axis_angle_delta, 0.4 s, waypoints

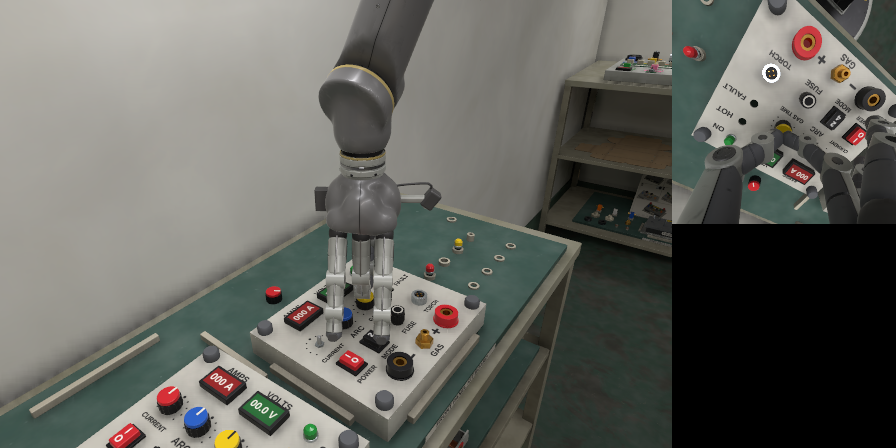R 528 77 98, -1 3 -100, -56 83 3, 0, tips 0 -12 175, 30 110 169, 0 7 176, -30 110 169. Base. Camera 179 510 501, 60 -65 -48, -75 -66 -5

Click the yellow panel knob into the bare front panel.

position: -0.1 -0.1 0.5; rotation: -0.06 0.71 -0.70 0.7; thumb: 0.0 0.8 -0.3; index: 0.0 -1.0 0.6; middle: 0.0 -1.3 -0.4; ring: 0.0 -0.9 0.5
base: 0.0 0.0 0.0
